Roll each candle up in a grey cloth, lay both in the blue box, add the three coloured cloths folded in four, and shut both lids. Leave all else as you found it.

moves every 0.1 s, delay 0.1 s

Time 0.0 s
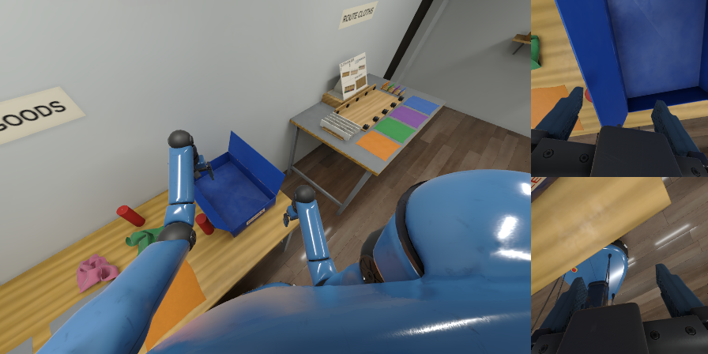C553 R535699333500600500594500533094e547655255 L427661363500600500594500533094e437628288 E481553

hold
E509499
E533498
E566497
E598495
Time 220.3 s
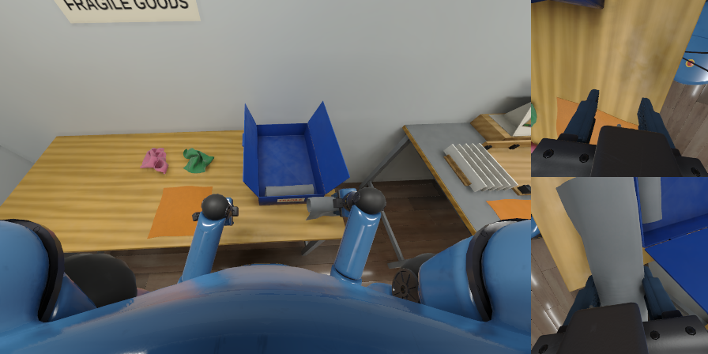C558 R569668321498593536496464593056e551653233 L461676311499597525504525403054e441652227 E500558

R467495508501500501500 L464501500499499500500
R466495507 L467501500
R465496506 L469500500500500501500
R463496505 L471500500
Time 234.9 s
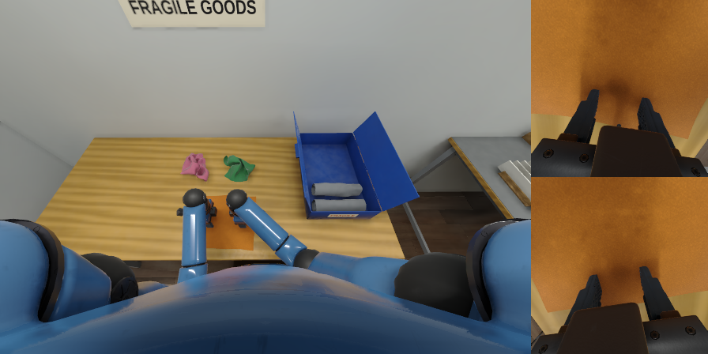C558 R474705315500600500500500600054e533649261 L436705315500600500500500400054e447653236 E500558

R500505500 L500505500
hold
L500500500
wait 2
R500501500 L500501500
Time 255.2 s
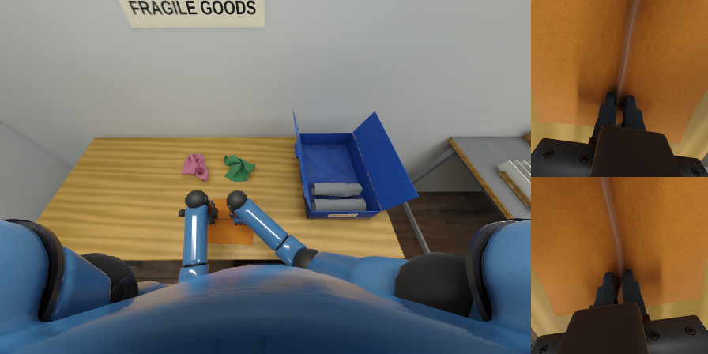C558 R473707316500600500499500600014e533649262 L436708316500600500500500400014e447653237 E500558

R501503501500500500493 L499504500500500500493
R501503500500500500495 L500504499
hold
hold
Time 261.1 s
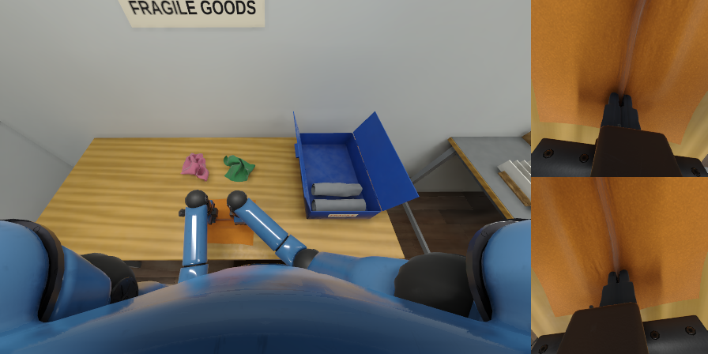C558 R473707316500600500499500600002e533649262 L436708316500600500500500400005e447653237 E500558

R501493499501500500500 L499493499
R500486500 L500486500501499500495
R500482500502500500500 L500481500502499500500
R501480500502500499500 L500480499502500500500
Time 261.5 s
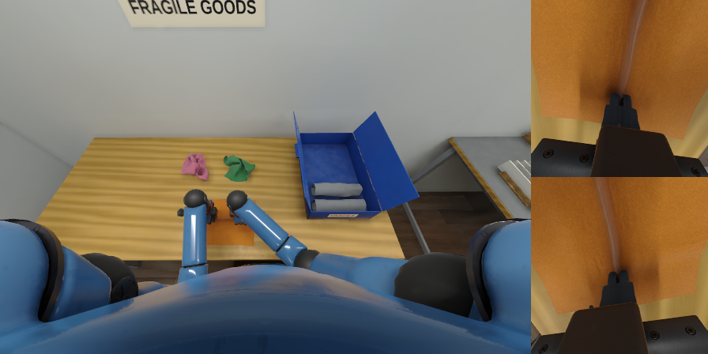C558 R474704315500600501499499600002e534649261 L436704316500600501501501400004e447653236 E500558

R501480500502500499500 L500480500502500500500
R500481500502500500500 L500480500502500500500
R500481500503500500500 L500480500503500500500
R500480500503500500500 L500481500503500500500
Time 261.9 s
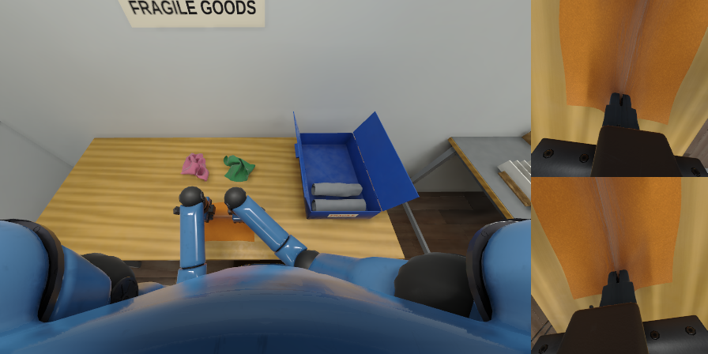C558 R474696315500600504499496600002e534649261 L436695316500600504501504400002e447653236 E500558

R500480500504500500500 L500481500504500500500
R500480500504500500500 L500480500504500500500
R500480499504500500500 L500480499504500500500
R500480500504500500500 L500480500504500500500
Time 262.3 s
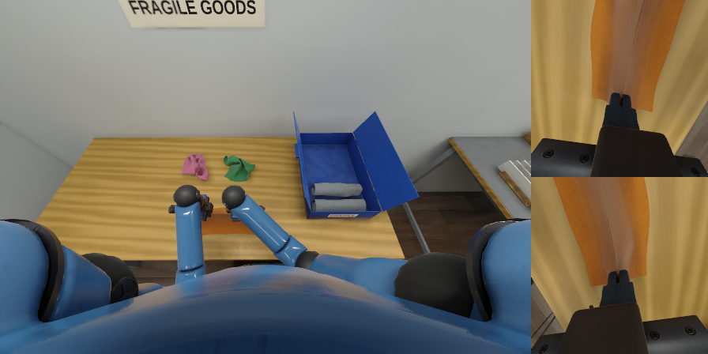C558 R474687315500599510499490599002e533650260 L436687316500599510501510401002e447653234 E500558

R500481500504500500500 L500481500504500500500
R500485500504500499500 L500485500504500500500
R500490500 L500490500
R500495500501500500500 L500495500501500500500
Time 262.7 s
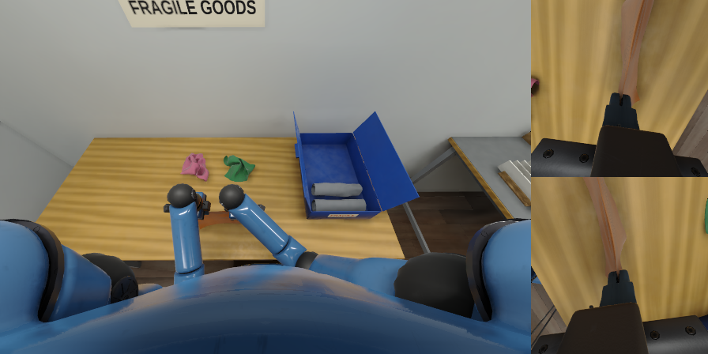C558 R474679315500599516499484599002e533649260 L436679315500599516501516401002e447653234 E500558

hold
hold
hold
hold
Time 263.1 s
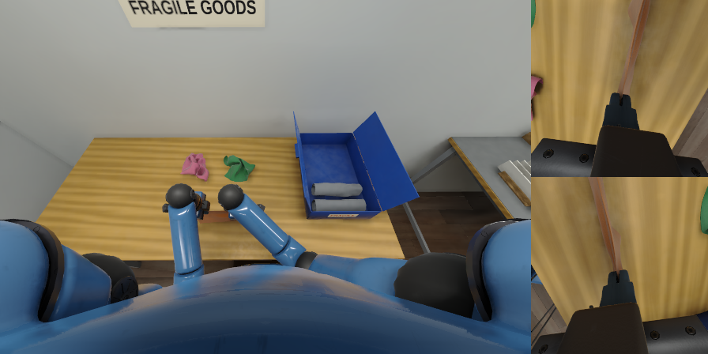C558 R474678315500599517499483599002e533649260 L436678315500599517501517401002e447653234 E500558

L499500500
hold
hold
R500500500
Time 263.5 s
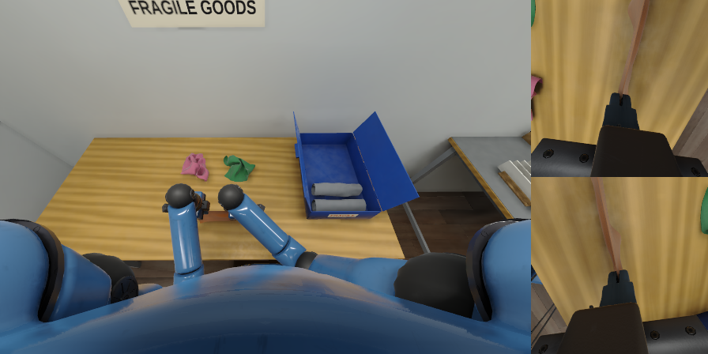C558 R474678315500599517499483599002e533649260 L436678316500599517501517401002e447653234 E500558

hold
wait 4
R500503502 L500503502
R500507504499500500500 L500507505499500500500
R500511507497500500500 L501511508497500500500
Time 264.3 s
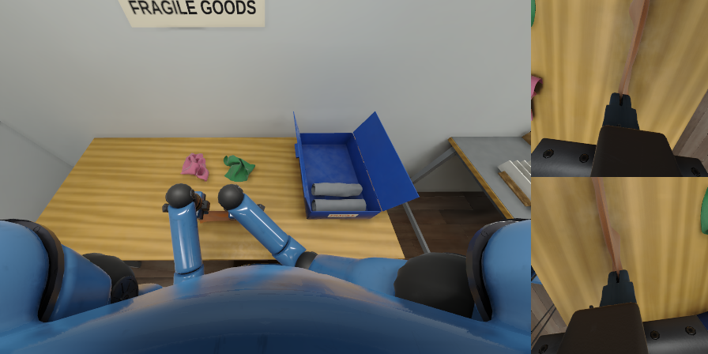C558 R474678316500599517499483599002e533649260 L436678316500599517501517401002e447653234 E500558

R500513510496500500500 L501513510496500500500
R500513512495500500500 L500513511495500500500
R500512512495500500500 L500511512495500500500
R500511512495500500500 L500511512494500500500
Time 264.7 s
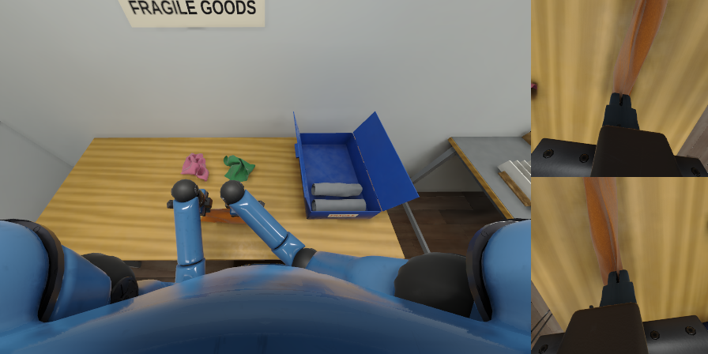C558 R474684320500599511499489599002e531648263 L436684320500599511501511401002e446653239 E500558

R500511512495500500500 L500511512494500500500
R500511512494500501500 L500511512494500500500
R500511513494500500500 L501511512495500500500
R500511513494500500500 L501510513495500500500
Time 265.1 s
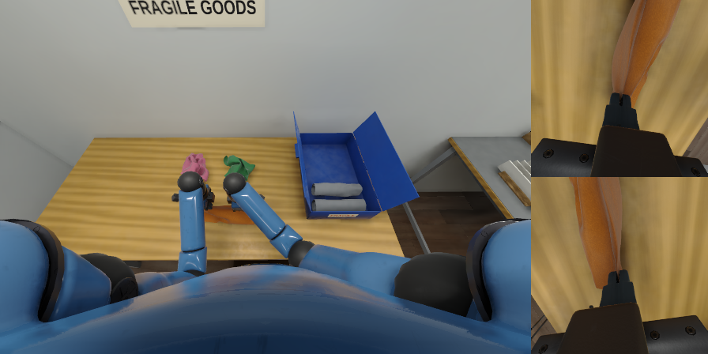C558 R474689325500600502499498600002e529646268 L436689325500600502501502400002e445653249 E500558

R500510512495500500500 L500510513494500500500
R500510512495500500500 L500511512494500500500
R500511512495500500500 L500511512495500500500
R500511512494500500500 L500510512495500500500
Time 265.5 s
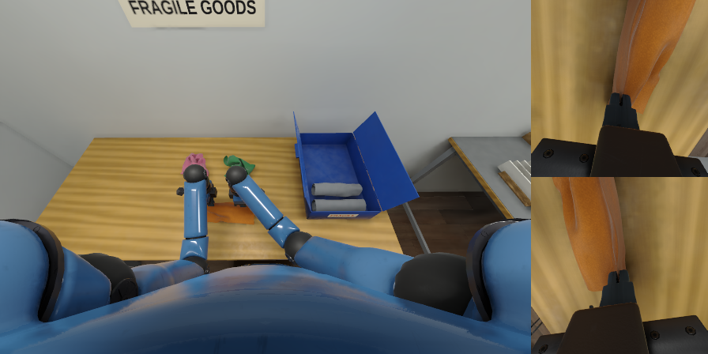C558 R474694331500600494499506600002e526643275 L436694331500600493501493400002e444652257 E500558

R500511513494500500500 L500510512495500500500
R500510513495500500500 L500511512495500500500
R500510512495500500500 L500511513495500500500
R501511512495500500500 L500510513495500500500
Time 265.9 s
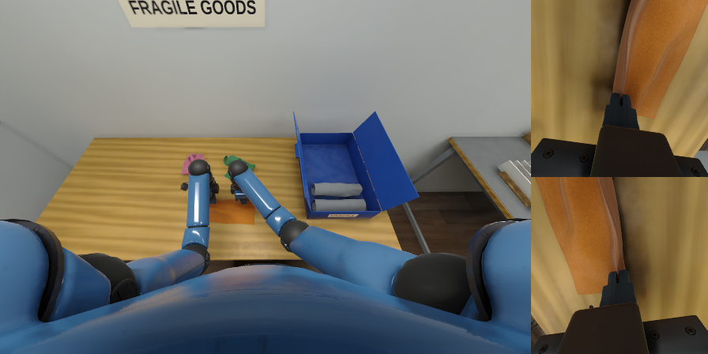C558 R474699336501599485499515599002e523639282 L436699336500599485501485401002e444650266 E500558

R500511513495500501500 L500510512495500500500
R500510513495500500500 L500510513495500500500
R500509512495500500500 L500510513495500500500
R500507510497500500500 L500507510496500500500
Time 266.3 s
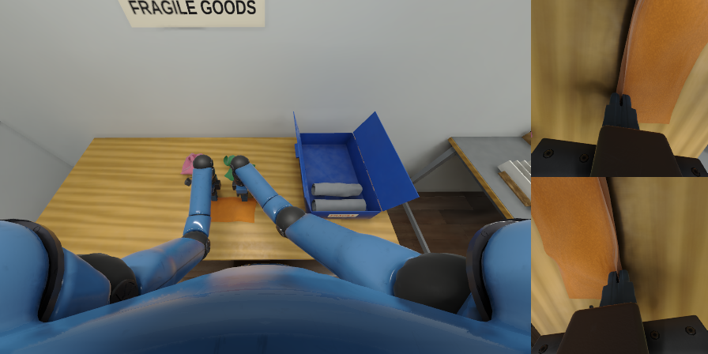C558 R474703342500597477499523597002e519632291 L436703342500597477501477403002e443647276 E500558

R500504507498500500500 L500504507498500500500
R500502503 L500502503499500500500
hold
L500499499
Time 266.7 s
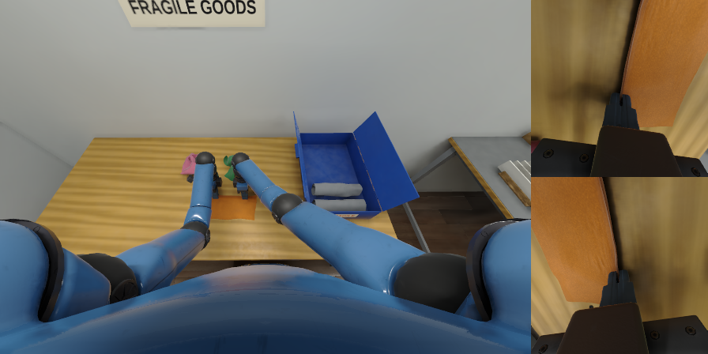C558 R474706345500596473499527596002e516625297 L436706345500596473501473404002e443645282 E500558

R500499500
hold
hold
R500499502502500500522 L500499502502500500522
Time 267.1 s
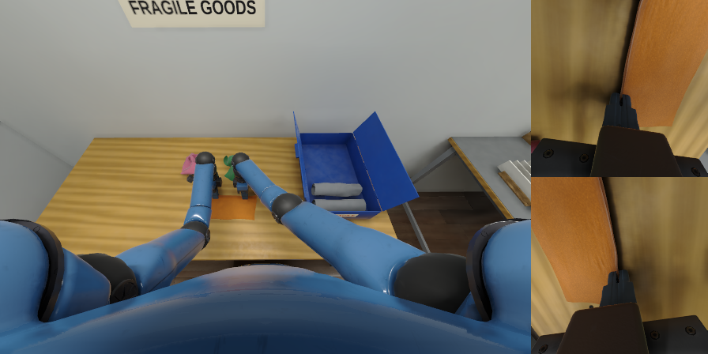C558 R474706345500596473499527596002e516625298 L436706345500596473501473404002e443645282 E500558

R500498503504500500500 L500498503504500500500
R500498503505500500500 L500498503505500500500
R500498503505500500500 L500498504505500500500
R500498504505500501500 L500498504505500500500
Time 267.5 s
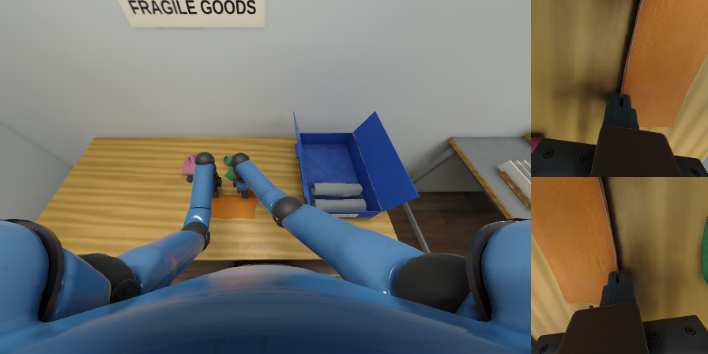C558 R474705346500598478499522598007e517628295 L436705346500597478501478403002e443645280 E500558

R500498504504500500500 L500499503505500500500
R500499502502500500500
R500499501501500500500 L500499501
hold
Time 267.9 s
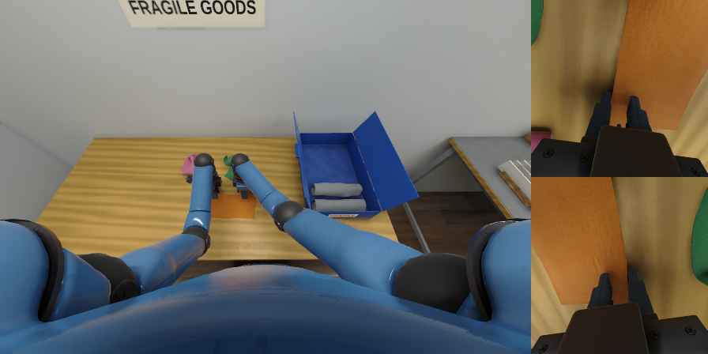C558 R473704348500599484499516599024e518630293 L436705348500599484501484401024e443646278 E500558

hold
R500500506504500500500 L500500506504500500500
R500498512508500500500 L500498513508500500500
R500491513510500500500 L500490514511500500500
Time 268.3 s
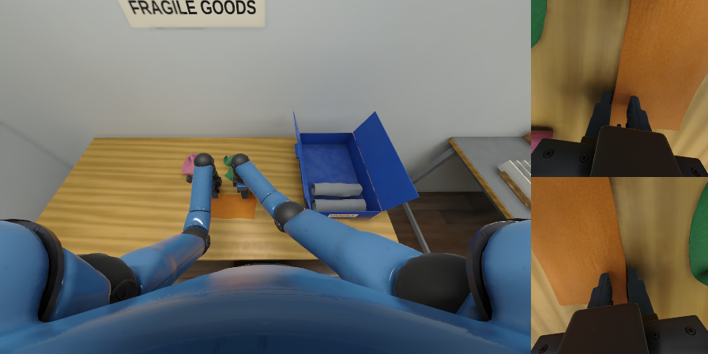C558 R473705349500599486499514599024e519630293 L436705349500599486501486401024e443646277 E500558

R500484511511500500530 L500483511511500500530
R499479506510502500500 L497479505510500500500
R498480500507505500500 L493478499508500500500
R497487495503509500500 L487482493506500500500
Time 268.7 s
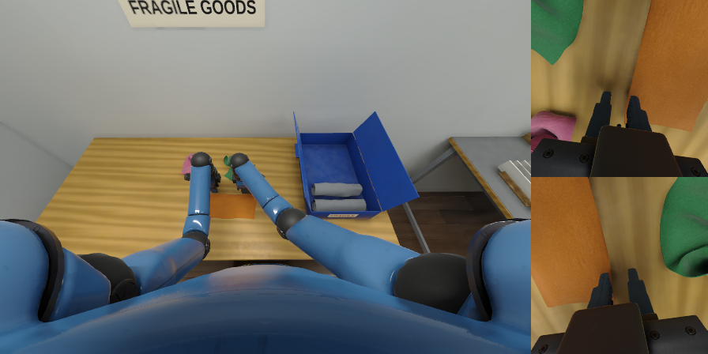C558 R473699354500600501501499600024e521634288 L436698354500600502501502400026e443648274 E500558

R496494493500512500500 L481486489504500500500
R495497492499514500500 L478489487502500500500
R495497491499515501500 L477489487502500500500
R495498490498515501500 L477489487502500500500
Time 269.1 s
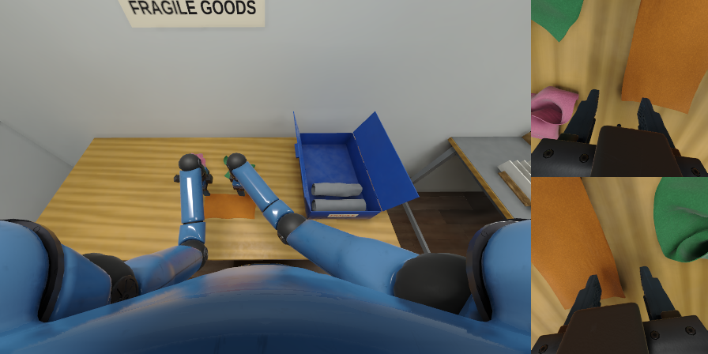C558 R472695351500600504518496598054e521636286 L428692350500600509501509400054e442650268 E500558

R495497491498515500500 L478488487502500500500
R495497491498515500500 L478489486502500500500
R495497491499515501500 L478490486502500501500
R494499492499515501500 L481492487502500501500
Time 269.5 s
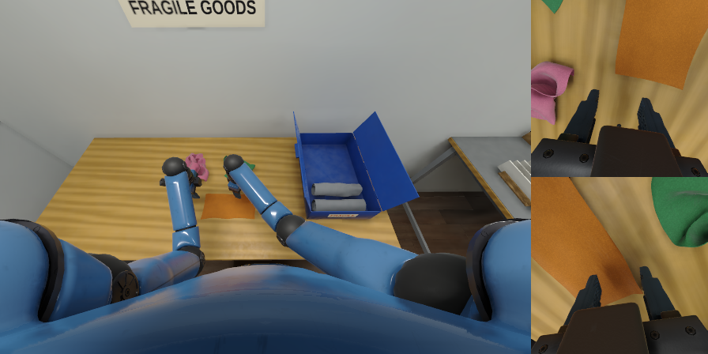C558 R469694347500600501540499592054e520636284 L418687344500599512501512401054e440651263 E500558

R493499493499516500500 L484495488
R492500494500516500500 L487497489501500500500
R492500495500516500500 L489498489
R493500494500516500500 L489499489
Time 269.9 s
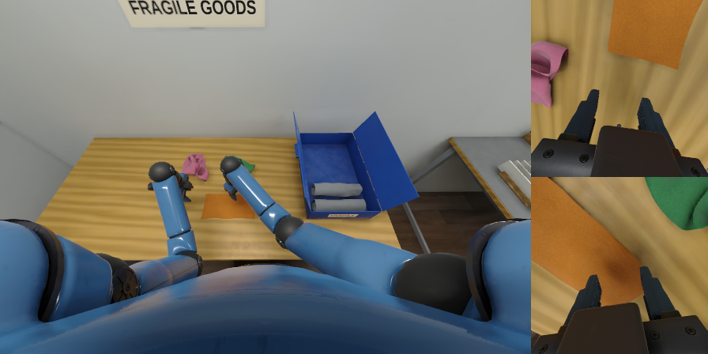C558 R466693344500600500561500580054e519637283 L411684338500599515501515401054e439652260 E500558

R492500494500517500500 L489499489
R492501494500517500500 L489499489501500500500
R492500495500516501500 L489499489
R492500494500516501500 L489499489
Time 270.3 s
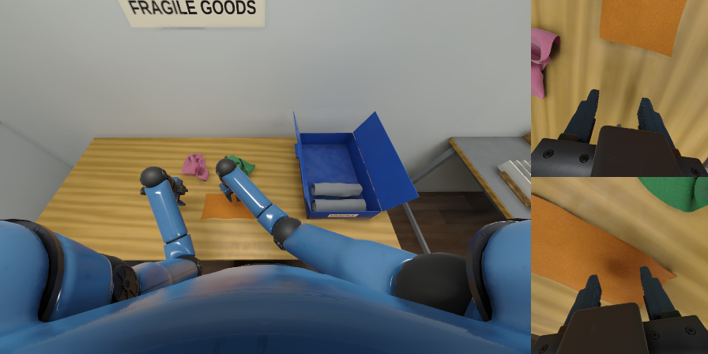C558 R463694341500600500579500562054e517636282 L406684334500599516501516401054e439652257 E500558

R492501494500517500500 L489499489
R492501494500517500500 L489500489
R493500494500516500500 L489499489501500500500
R493500494500516500500 L489499489
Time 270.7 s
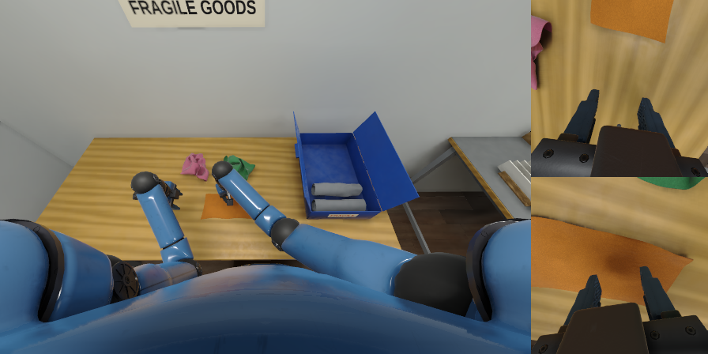C558 R459694339500600500592500540054e516636282 L401684329500599516501516401054e439652254 E500558

R492500494500517500500 L489499489
R492501494500517500500 L490499488
R493501495500516500500 L490499489
R494500496500513500500 L492499492501500500500
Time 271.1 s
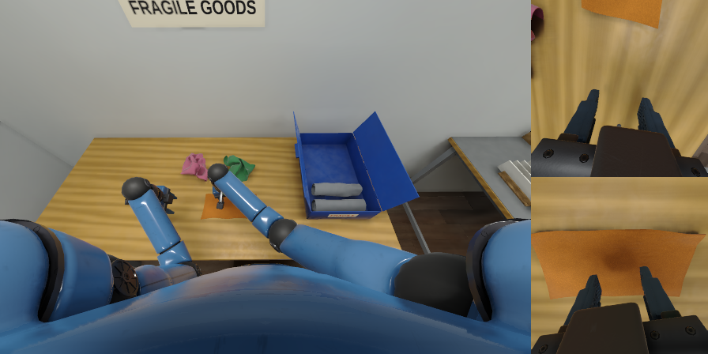C558 R456694336500600500599500515054e514635281 L396683324500599517501517401054e439653252 E500558

R496499497500508501500 L494499494
R498500499500504501500
L499500499
L500500500
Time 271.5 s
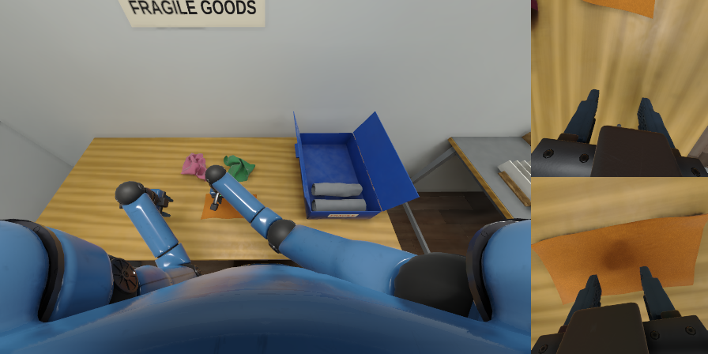C558 R454694335500600500600500501054e513635281 L394683321500598518500518402054e439653251 E500558

hold
R500500500500500500506
R500502500
R500506500
R501510500
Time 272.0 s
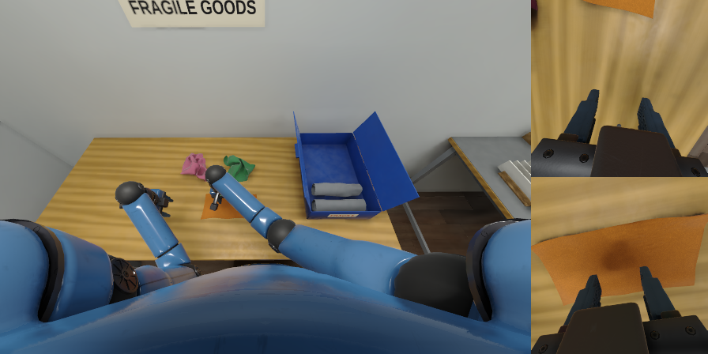C558 R454695335500600500600500501054e513635281 L394683321500598518501518402054e439653251 E500558

R501512500
R501513500
R500514501
R500514501
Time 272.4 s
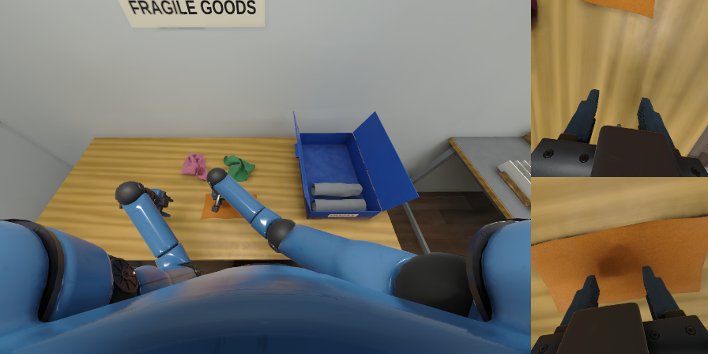C558 R454700335500600500600500501060e513635281 L394683321500598518501518402054e439653251 E500558

R501513500
R501510500
R500507500
R500503500
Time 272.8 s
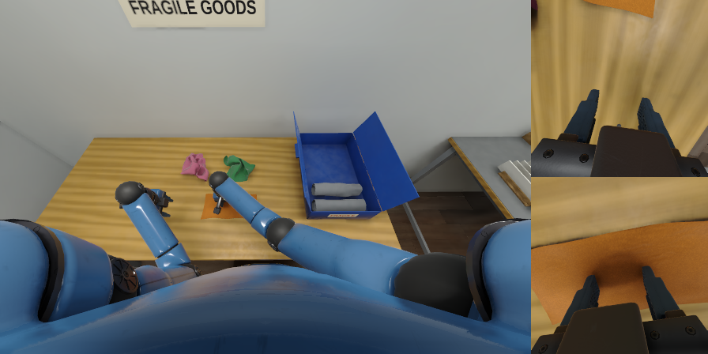C558 R455706335500600500600500501060e513634281 L394683321500598518501518402054e439653251 E500558

hold
hold
R500500500
R500502500499500500500
R500502500
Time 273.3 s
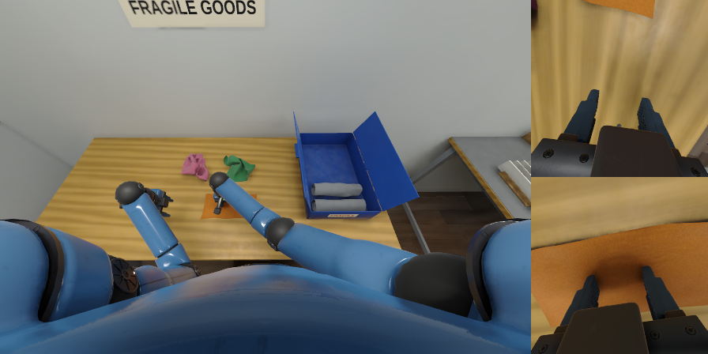C558 R455707336500600500600500501060e512634282 L394683321500598518501518402054e439653251 E500558

R500502500
R500503500
hold
hold
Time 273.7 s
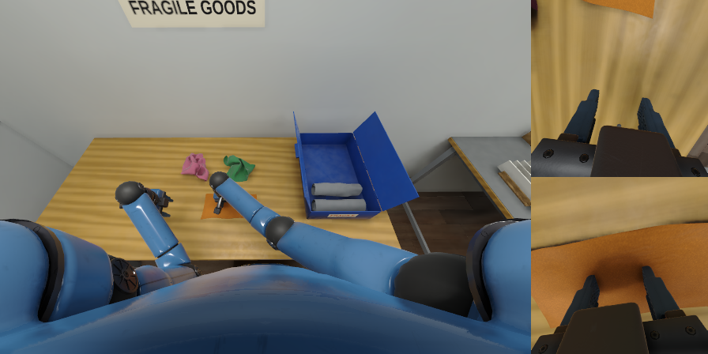C558 R454707336500600499600500501060e512633283 L394683321500598518501518402054e439653251 E500558

hold
R500503499500500500494
hold
R501503498500500500490
R500504498500500500490
R500504498500500500492
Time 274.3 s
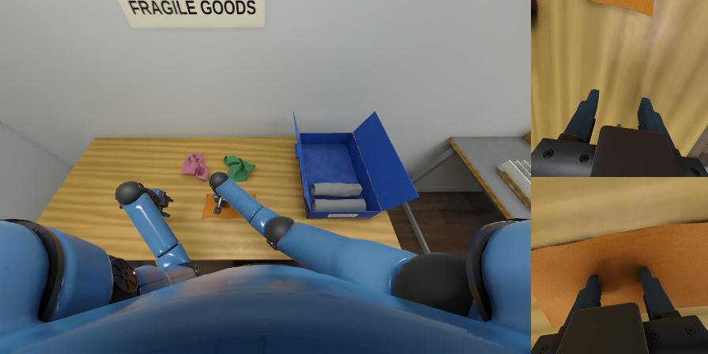C558 R454707336500600500600500501050e512634282 L394683321500598518501518402054e439653251 E500558

R501503497
R501503497500500500493
R501504497
R501504498499500500494
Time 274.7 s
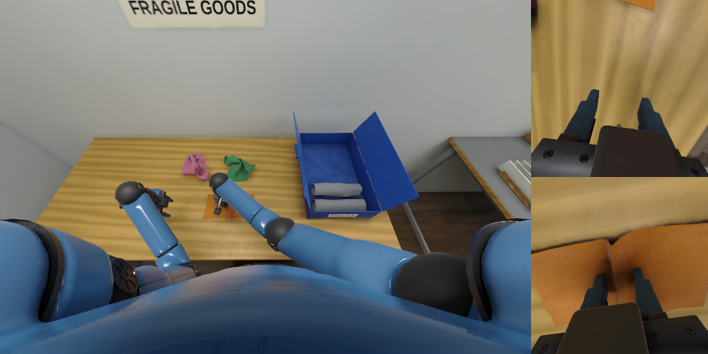C558 R454707335500600500600500501036e512634282 L394683321500598518501518402054e439653251 E500558

R501504497
R500504497500500500494
hold
R501504497499500500493
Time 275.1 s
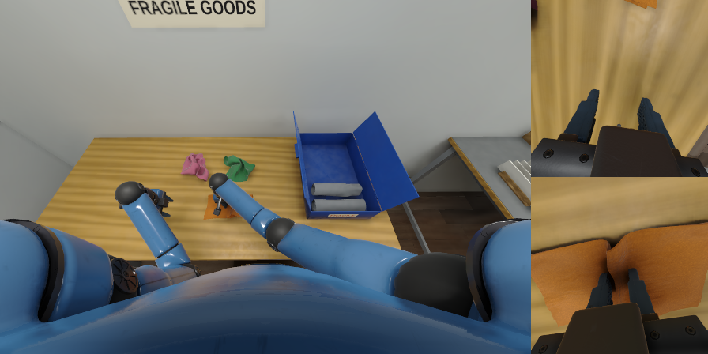C558 R454707335500600500600500501025e512634281 L394683321500598518501518402054e439653251 E500558

hold
R501504497499500500494
hold
R500504497500500500493
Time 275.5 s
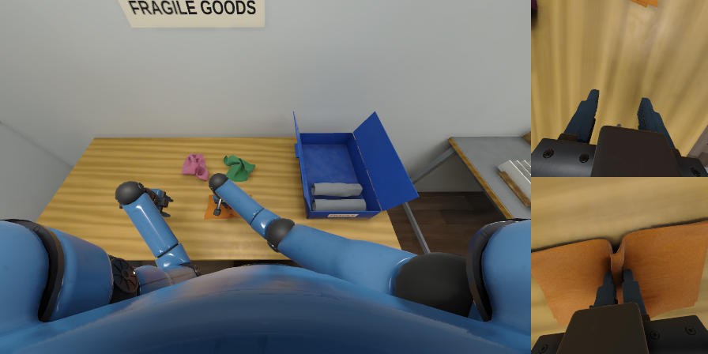C558 R454707334500600500600500501013e512634281 L394683321500598518501518402054e439653251 E500558

R500504497500500500494
R501503498500500500495
R501503498
hold
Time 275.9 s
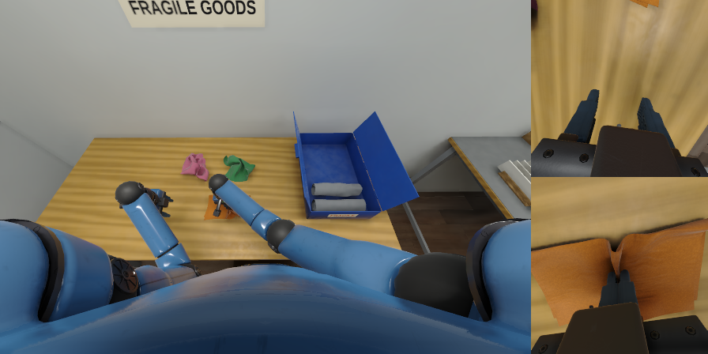C558 R454707334500600500600500501004e513635280 L394683321500598518501518402054e439653251 E500558

R501504498
hold
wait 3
R500498499
R500495499
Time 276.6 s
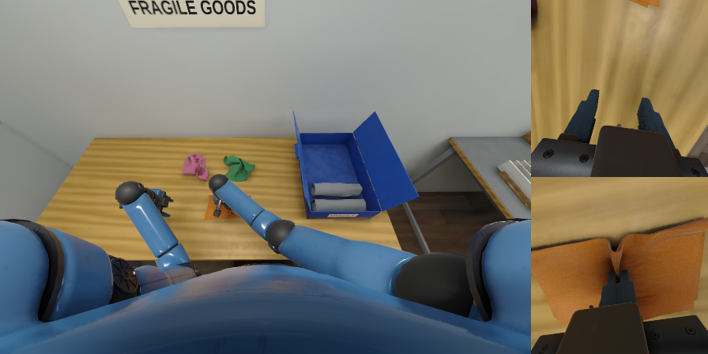C558 R454707333500600500600500501003e513635280 L394683321500598518501518402054e439653251 E500558

R500490500501500500500
R501486499
R500484499501500500500
R500483500501500499500
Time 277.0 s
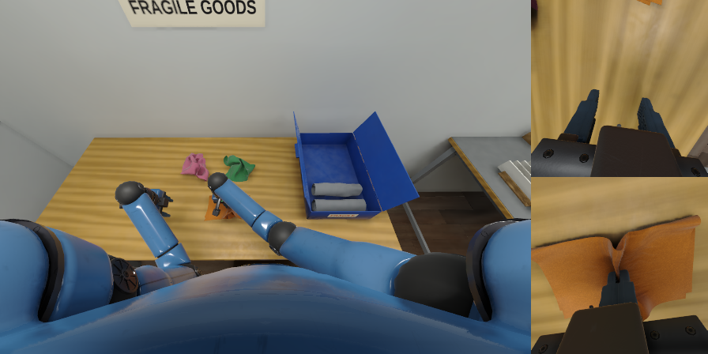C558 R455702333500600501600500501003e514636279 L394683321500598518501518402054e439653251 E500558

R500483500502500499500
R500483500
R500483500501500500500
R500483500502500500500
